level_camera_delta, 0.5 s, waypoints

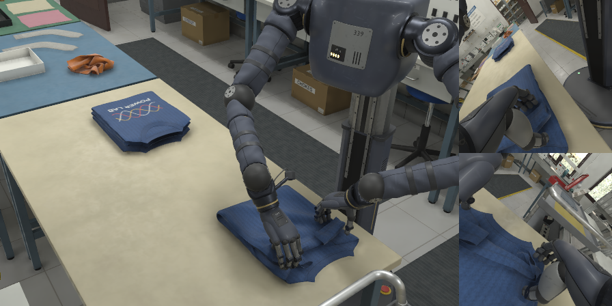R 147 941 984, 0 100 0, 60 0 -80, 62, tips 15 8 124, 21 85 125, 4 85 125, -13 83 122, -29 85 110. L 308 942 1109, 0 100 0, 60 0 -80, 61, tips 15 -8 124, 21 -85 125, 4 -85 125, -12 -83 122, -28 -86 109. Base. Camera 1783, 0 54 84, 100 0 0

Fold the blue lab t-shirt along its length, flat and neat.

R508496489500500500498t500501500i500500500m500500500r500503500l501502499 L508496489500499500499t500500500i500500500m500499500r500498500l501499499 B500500500
